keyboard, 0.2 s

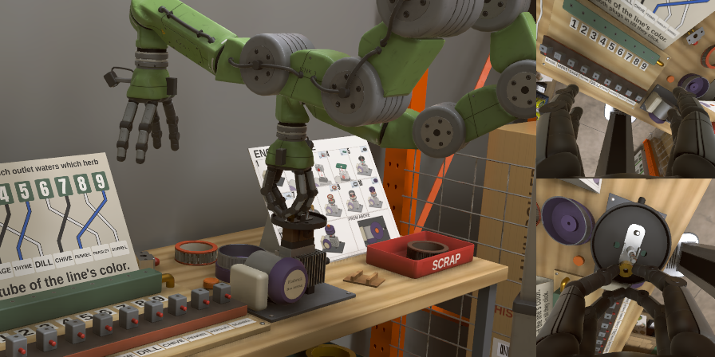R 61 444 1755, 0 100 0, 89 0 -46, 14, tips 19 -14 146, 18 16 146, -18 5 143, -18 -6 142. L -203 303 1612, 0 100 0, 31 0 95, 126, tips 18 74 147, 18 -74 147, -18 -74 147, -18 74 147. Base. Camera 635, 1 21 98, 100 -5 0

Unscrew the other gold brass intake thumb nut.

R> d8 s1 q24 x13 thumb 0 -16 7 index 0 24 10 middle 0 16 8 ring 0 -16 8
